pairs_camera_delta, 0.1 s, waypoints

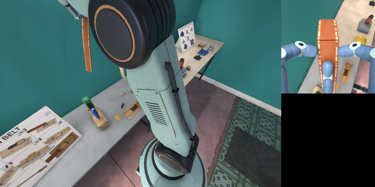R -218 -356 434, 26 -16 95, 71 70 -8, 28, tips 0 -27 133, 23 14 134, -10 5 126. Base. Head -47 50. Camera 767, 0 -64 -77

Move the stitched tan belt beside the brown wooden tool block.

position x=-1 y=+1 z=-1 rotation rx=+0.1 ry=+0.2 rz=+0.0 grip=-16 thumb thumb_x=+0 thumb_y=+10 thumb_z=-6 index index_x=-7 index_y=-13 index_z=-7 middle middle_x=-1 middle_y=+0 middle_z=+1 | base forward=+2 left=+41 turn_left=+0.0
